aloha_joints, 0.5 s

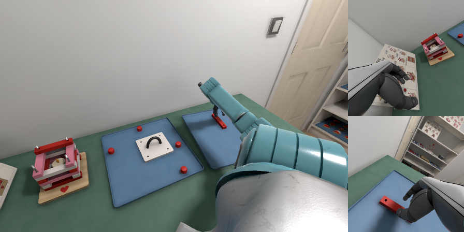R joints 3 54 31 72 9 -94 101, 270 -774 56, 15 -14 -98, -70 -72 0, 15, tips 15 26 124, 15 68 126, 7 44 74. L joints 74 24 -57 119 42 -107 61, 483 69 225, 0 0 -100, -99 16 0, 50, tips 15 -14 124, 21 -79 125, 4 -79 125. Torso joints 290. Base. Head -59 37. Camera 120 -74 559, 41 -68 -60, -86 -52 0
[1.288, 0.415, -0.988, 2.079, 0.738, -1.861, 1.073, 0.52, 0.015, -0.014, 0.124, 0.021, -0.079, 0.125, 0.004, -0.079, 0.125, 0.056, 0.942, 0.544, 1.263, 0.164, -1.648, 1.758, 0.15, 0.015, 0.026, 0.124, 0.015, 0.068, 0.126, 0.007, 0.044, 0.074, 0.290, 0.000, 0.000, 0.000, -1.028, 0.649]

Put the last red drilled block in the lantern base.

[1.284, 0.416, -0.990, 2.079, 0.735, -1.858, 1.073, 0.52, 0.015, -0.014, 0.124, 0.021, -0.080, 0.125, 0.004, -0.079, 0.125, 0.038, 0.914, 0.506, 1.217, 0.165, -1.537, 1.769, 0.15, 0.015, 0.026, 0.124, 0.015, 0.067, 0.125, 0.007, 0.043, 0.074, 0.291, 0.000, 0.000, 0.000, -1.025, 0.649]
